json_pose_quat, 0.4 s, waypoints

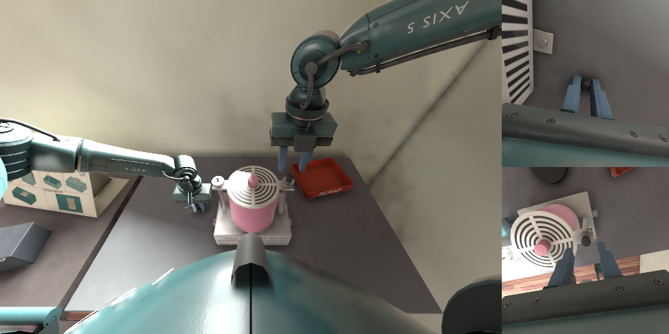R 378 -94 286, 0 -1 -100, -1 -100 1, 37. L 424 184 16, 0 0 -100, 0 100 0, 16. Base. Head 0 46. Camera 110 0 558, 70 0 -72, 0 -100 0
{"right": {"position": [0.378, -0.094, 0.286], "rotation": [0.004, 1.000, -0.005, -0.002], "gripper": 0.037}, "left": {"position": [0.424, 0.184, 0.016], "rotation": [0.001, 0.000, -1.000, -0.002], "gripper": 0.016}, "base": [0.000, 0.000, 0.000], "head": [0.000, 0.801]}

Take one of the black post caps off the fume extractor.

{"right": {"position": [0.379, -0.095, 0.276], "rotation": [0.004, 1.000, -0.004, -0.003]}, "left": {"position": [0.424, 0.184, 0.015], "gripper": 0.036}}
